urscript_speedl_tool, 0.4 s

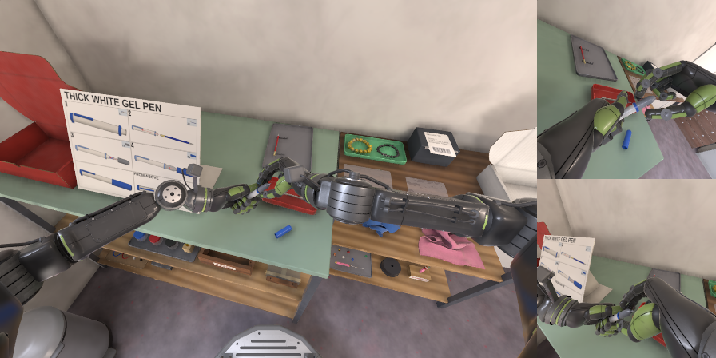R -11 413 333, -67 74 10, 0 -14 99, 19, tips 15 30 124, 24 64 125, 6 64 125, -10 40 66, -21 39 60. L -14 487 307, 81 35 -46, -41 -21 -89, 0, tips 54 -100 78, 23 -46 56, 5 -44 52, -12 -42 46, -29 -42 44. Base. Head 0 49. Camera 569, 0 76 66, 100 0 0

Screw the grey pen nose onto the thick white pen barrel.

speedl(in_tool([-0.001, 0.000, 0.001, 0.00, 0.02, -1.94]), a=5) # right
rq_move(205) # right
set_thumb([0.000, 0.000, 0.000]) # right
set_index([0.000, 0.000, 0.000]) # right
set_middle([0.000, 0.000, 0.000]) # right
set_ring([0.000, 0.000, 0.000]) # right
set_little([0.000, 0.000, 0.000]) # right
speedl(in_tool([0.000, 0.000, 0.001, 0.00, 0.00, 0.00]), a=5) # left
rq_move(255) # left
set_thumb([0.000, 0.000, 0.000]) # left
set_index([0.000, 0.000, 0.000]) # left
set_middle([0.000, 0.000, 0.000]) # left
set_ring([0.000, 0.000, 0.000]) # left
set_little([0.000, 0.000, 0.000]) # left
set_base([0.000, 0.000, 0.000])
set_head([0.00, 0.00])
